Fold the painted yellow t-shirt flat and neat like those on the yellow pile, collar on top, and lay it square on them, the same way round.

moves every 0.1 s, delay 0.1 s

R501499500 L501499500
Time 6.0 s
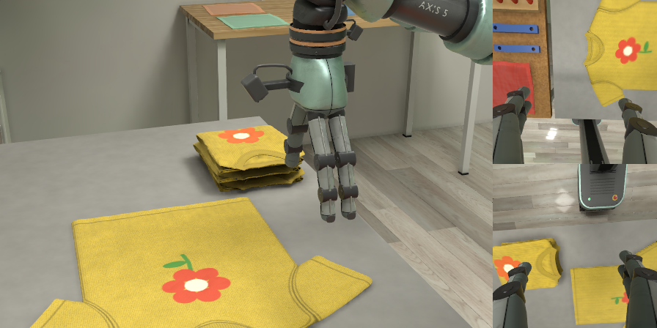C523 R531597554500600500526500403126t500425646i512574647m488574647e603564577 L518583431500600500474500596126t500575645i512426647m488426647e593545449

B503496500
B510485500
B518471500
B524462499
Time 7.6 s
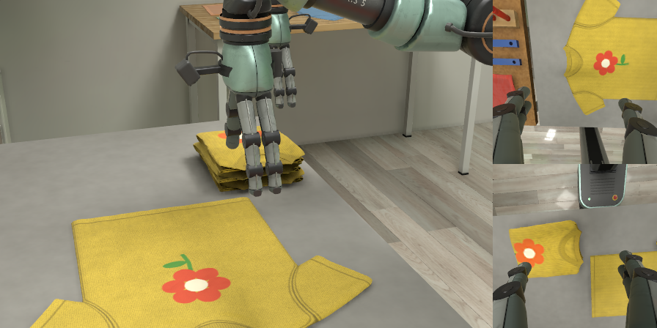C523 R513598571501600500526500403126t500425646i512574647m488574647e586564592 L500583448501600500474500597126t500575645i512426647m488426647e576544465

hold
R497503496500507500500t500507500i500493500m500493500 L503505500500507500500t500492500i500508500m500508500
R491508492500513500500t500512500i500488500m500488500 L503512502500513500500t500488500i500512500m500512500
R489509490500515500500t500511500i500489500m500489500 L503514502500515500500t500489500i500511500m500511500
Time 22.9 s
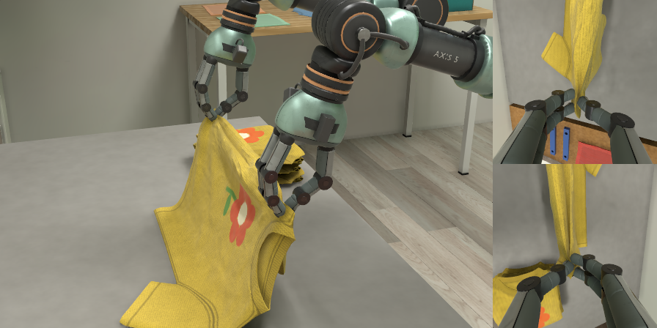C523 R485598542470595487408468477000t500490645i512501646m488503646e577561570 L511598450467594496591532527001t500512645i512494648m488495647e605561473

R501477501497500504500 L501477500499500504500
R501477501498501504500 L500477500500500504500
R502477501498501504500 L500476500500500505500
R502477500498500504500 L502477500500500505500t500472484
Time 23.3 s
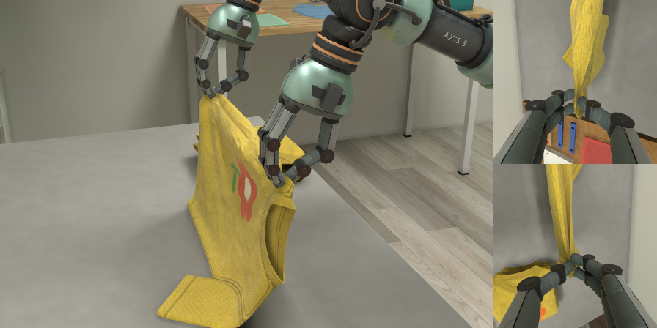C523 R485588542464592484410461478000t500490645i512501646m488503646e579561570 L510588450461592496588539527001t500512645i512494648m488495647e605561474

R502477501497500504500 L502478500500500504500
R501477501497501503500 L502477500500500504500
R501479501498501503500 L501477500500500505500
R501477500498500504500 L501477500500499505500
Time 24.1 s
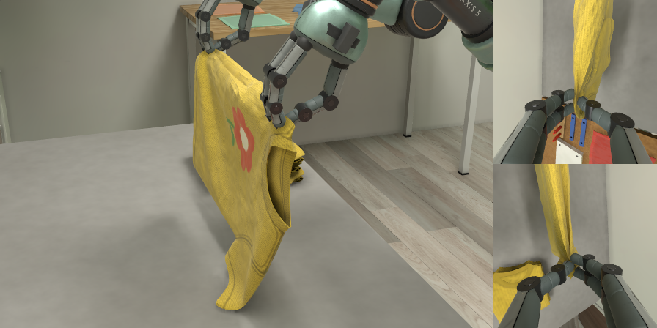C523 R485568542454586477415450483000t500490645i512501646m488503646e577561570 L510568450449586496582550528001t500512645i512494648m488495647e604561473

R501477500498501504500 L501477500500499505500
R501478500497500503500 L502477500500500504500
R501480501497500503500 L502479500500500504500
R501487501 L501487501
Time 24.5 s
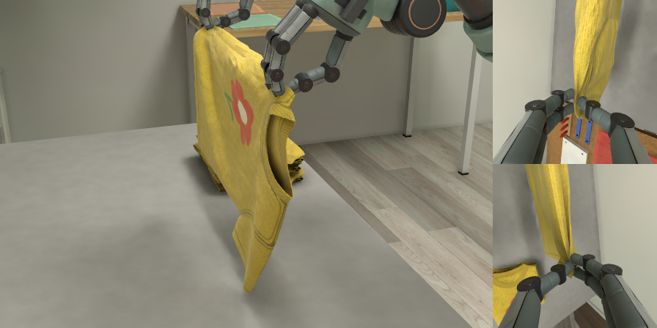C523 R485559542449582475418445485000t500490645i512501646m488503646e576560569 L510559450443582496578556529001t500512645i512494648m488494647e602560472

hold
hold
hold
hold
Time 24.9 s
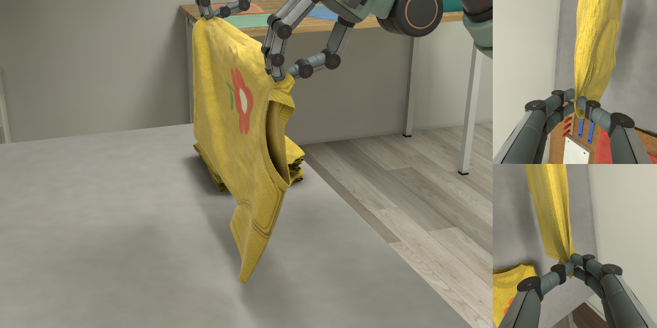C523 R485556542448581474419443486000t500490645i512501646m488503646e575560570 L510555450441581496577557529001t500512645i512494648m488494647e602560472

hold
hold
hold
hold
B498500500
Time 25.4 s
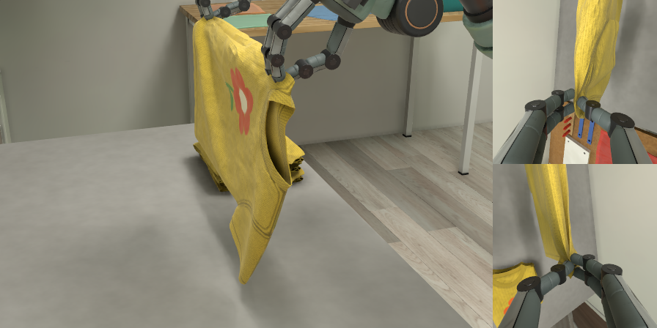C523 R485556542448581474419443486000t500490645i512501646m488503646e575560570 L510556450442581496577557529001t500512645i512494648m488494647e602560472

B490502500
R502498501 B477505500
B462508499
L509496500 B451510499
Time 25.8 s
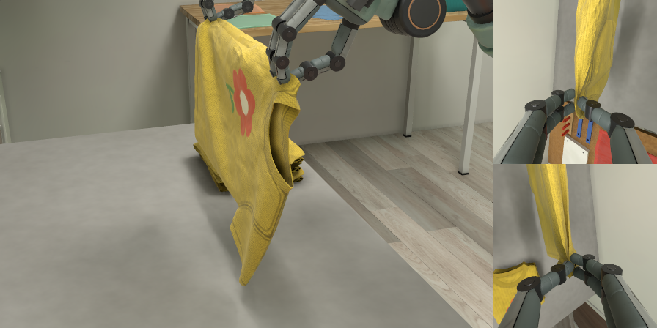C523 R488557543448582474418444486000t500490645i512501646m488503646e580560570 L513556450442581496577557529001t500512645i512494648m488494647e606560473

B445511500
B443511500
B447510500
B455509499
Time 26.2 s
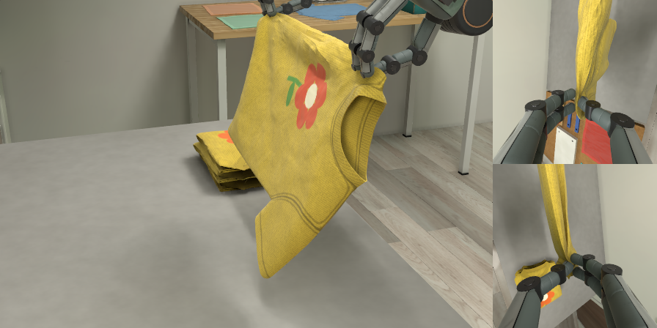C523 R515555545448581474419443486000t500490645i512501646m488503646e603560572 L540555452441581496577557529001t500512645i512494648m488494647e630560474

B465507499
B479504500
hold
hold
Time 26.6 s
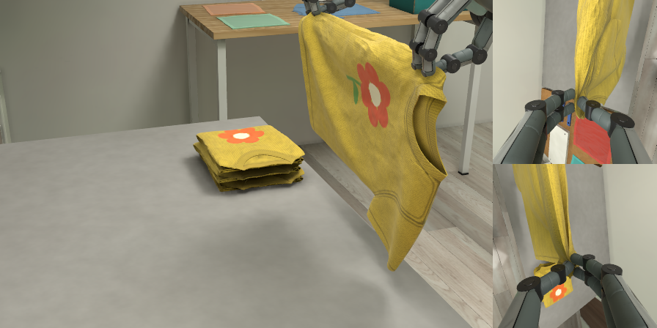C523 R530555546447581474419443486000t500490645i512501646m488503646e619560573 L556555453441581496577557529001t500512645i512494648m488494647e646560475

hold
hold
hold
hold
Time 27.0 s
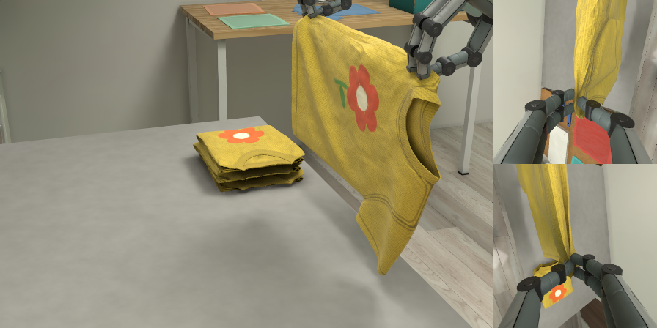C523 R528556546448581474418444486000t500490645i512501646m488503646e619560573 L553556453442581496577557529001t500512645i512494648m488494647e645560475

hold
hold
hold
hold
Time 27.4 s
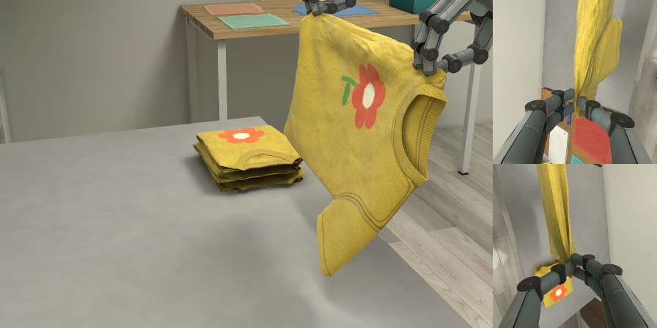C523 R530555546448581474419443486000t500490645i512501646m488503646e619560573 L555555453441581496577557529001t500512645i512494648m488494647e646560475

hold
hold
hold
hold
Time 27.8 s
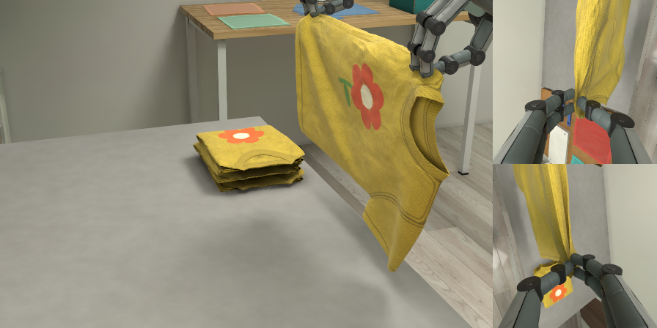C523 R529556546448581474419443486000t500490645i512501646m488503646e619560573 L554556453442581496577557529001t500512645i512494648m488494647e646560475

hold
R499506500 L499506500
R498513499 L498513500
R498516499 L498516499
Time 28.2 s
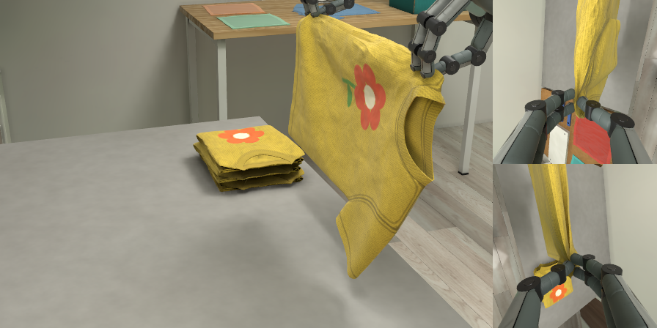C523 R529557546448581474419443486000t500490645i512501646m488503646e619560573 L554557453442581496577557529001t500512645i512494648m488494647e646560475

R499515499 L498515499
R498516500 L498516499
R497514499 L497515499
R493511498 L493511498
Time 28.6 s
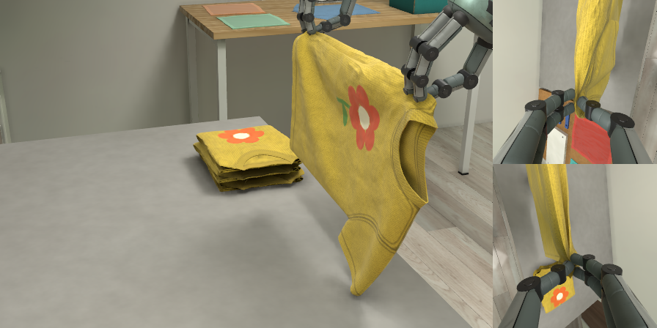C523 R528564545448581474419443486000t500490645i512501646m488503646e622561574 L553564453442581496577557529001t500512645i512494648m488494647e649561475

R488506497500500501500 L489505497
R486504496 L486503496
R486503496 L486503496
R487503496501500501500 L487503496499500501500
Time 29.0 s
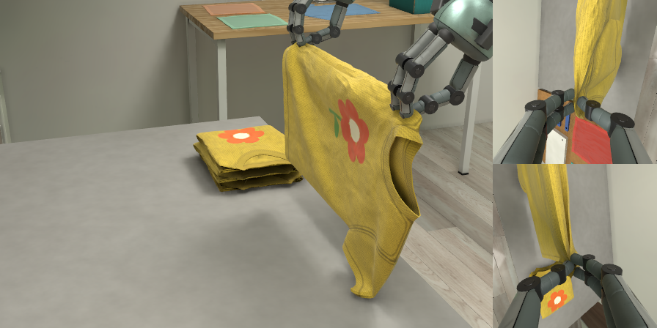C523 R523568544447581474419443486000t500490645i512501646m488503646e621561575 L548568452442581496577557529001t500512645i512494648m488494647e648561474

R487503496 L487503496
R487503496 L487503497499500501500
R487503497500501501500 L487503496
R488505497500501502500 L488506497499499501500
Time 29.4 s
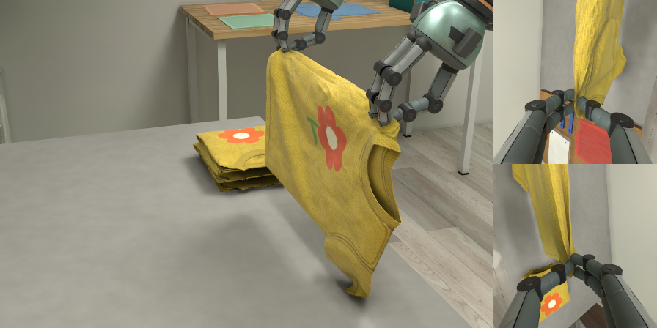C523 R516570542447581475419443485000t500490645i512501646m488503646e616559574 L541570450441581495577558528001t500512645i512493648m488494647e644559472

R489508496500500502500 L489508497
R489509497 L490509497499500501500
R489509497500500502500 L489508496
R490509497 L489509497499500501500
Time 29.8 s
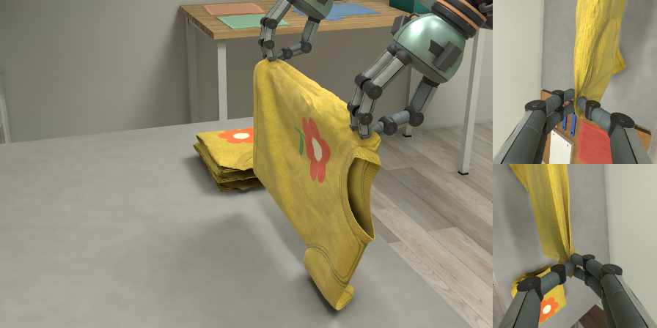C523 R510574540445580475420441486000t500490645i512501646m488503646e613558573 L536574448440580494576559528001t500512645i512493648m488494647e641558472

R490509497 L490509497499500502500
R489509497501500502500 L490509497499500502500
R490508497 L490508497
R495504498 L494504498499500501500
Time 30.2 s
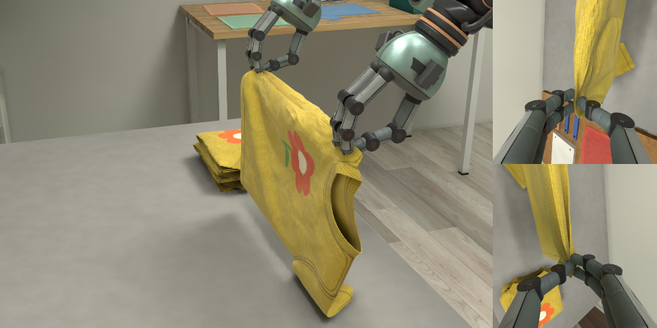C523 R505578539443579476422439485000t500490645i512501646m488503646e611557573 L530578447439579493575561527001t500512645i512493648m488494647e639557471

hold
hold
hold
hold
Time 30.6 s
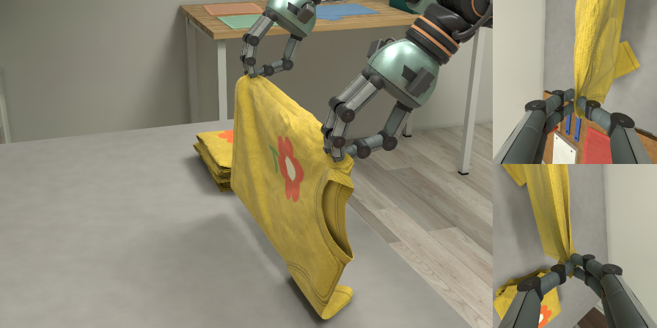C523 R503579538443579476422439485000t500490645i512501646m488503646e610557573 L528579446438578492574561527001t500512645i512493648m488494647e638557470

hold
L501500500
hold
R501499501 L502499500
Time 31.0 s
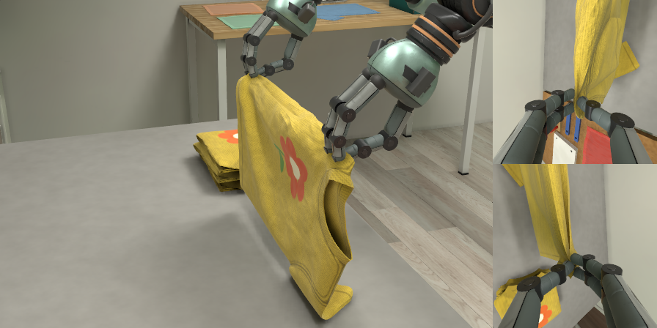C523 R503579538443579476422439485000t500490645i512501646m488503646e610557573 L528580446438578492574561527001t500512645i512493648m488494647e638557470

hold
hold
hold
hold
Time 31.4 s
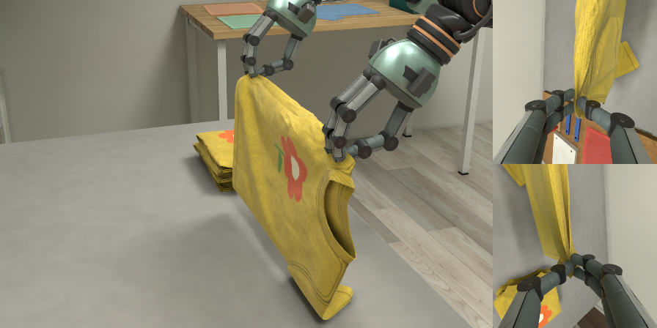C523 R503579538443579476422439485000t500490645i512501646m488503646e610557573 L529580446438578492574561527001t500512645i512493648m488494647e639557470

hold
hold
hold
hold
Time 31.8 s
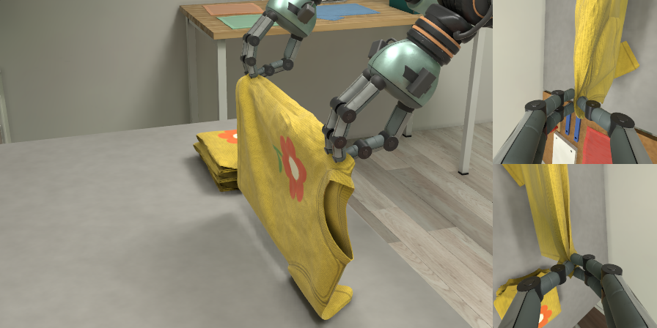C523 R503580538443579476422439485000t500490645i512501646m488503646e610557573 L528580446438578492574561527001t500512645i512493648m488494647e639557470

R501499500 L501499500
R498503499 L498503499
R495508499500501501500 L495508498499500500500
R494510499 L494510498
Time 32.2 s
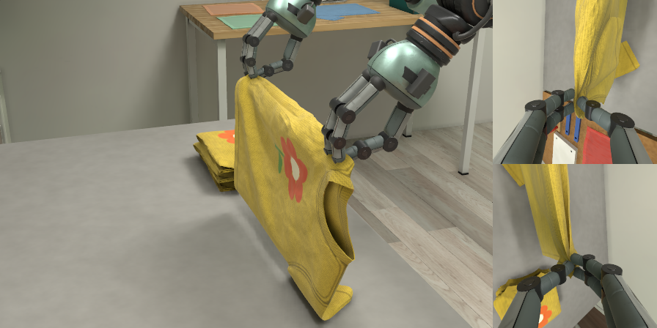C523 R503580538443579476422439485000t500490645i512501646m488503646e610557573 L528580446438578492574561527001t500512645i512493648m488494647e638557470

R494510498500500501500 L494510498
R494510498 L494509498499499501500
R494510498500500501500 L494509498
R494509499 L494509499499500501500
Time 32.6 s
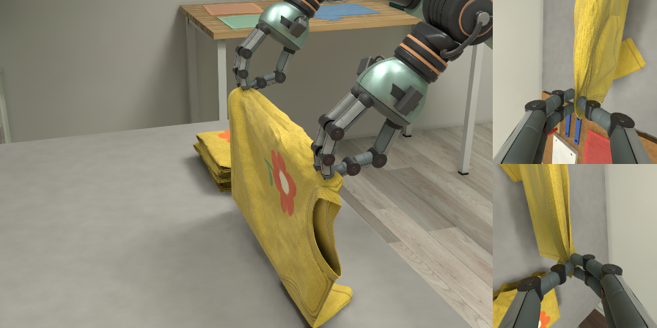C523 R500585537442578476423438485000t500490645i512501646m488503646e609556573 L525585445438578491574562526001t500512645i512493648m488494647e637556470

R494509499501500502500 L494509498
R492507498 L492508498499500501500
R491506497500501502500 L491506497
R490505497500501502500 L490504497499500502500
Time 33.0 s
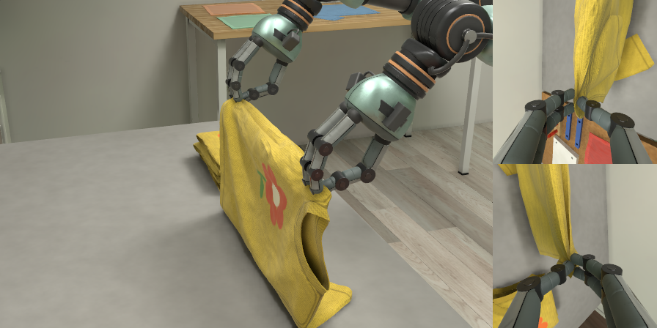C523 R496590536441577477424437485000t500490645i512501646m488503646e607555572 L521590444438577490574563526001t500512645i512493648m488494647e635555469

R490505497500500502500 L490504497
R490503497500500502500 L490504497498500502500
R490504498500500502500 L490504497
R490504498500500502500 L491504497499500502500
